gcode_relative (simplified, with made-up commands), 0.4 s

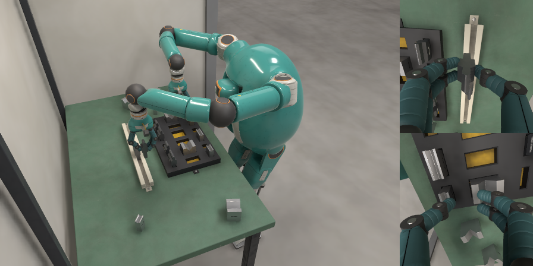R 327 -163 103, 2 0 -100, 99 -13 2, 32, tips 0 -25 146, 12 24 146, -12 24 147. L 567 143 163, 1 1 -100, 100 1 1, 17, tips 0 17 145, 12 -17 146, -12 -17 147. Base. Camera 689 1041 926, -29 -73 -62, -93 37 -1

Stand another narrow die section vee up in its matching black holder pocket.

T1 G91 G1 X34.7 Y-47.9 Z0.5 A0.2 B0.3 C-6.7 S31.8
T2 G91 G1 X-52.9 Y-62.9 Z16.3 A0.0 B0.0 C0.0 S2.7
